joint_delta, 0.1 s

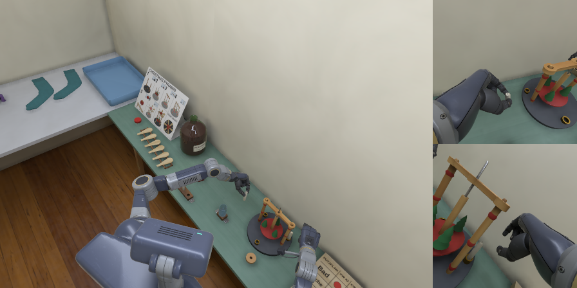R joints 63 40 -66 99 41 -40 -2, 613 -238 134, 56 15 -82, 79 21 58, 16, tips 15 25 124, 15 68 125, 7 43 74, -10 40 66, -22 39 59. L joints 37 74 -76 75 82 -52 31, 622 72 154, -9 -53 -84, -98 20 -1, 2, tips 15 -34 124, 16 -58 126, 7 -45 63, -10 -43 56, -22 -42 51. Torso joints 490. Base. Camera -125 -198 1304, 58 36 -73, 58 -81 6

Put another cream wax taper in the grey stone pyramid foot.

R500500500500501500500499t500500500i500500500m500500500r500500500l500500500 L406501514399560504393498t501490497i502509496m500500500r500500500l501501500 B500500500
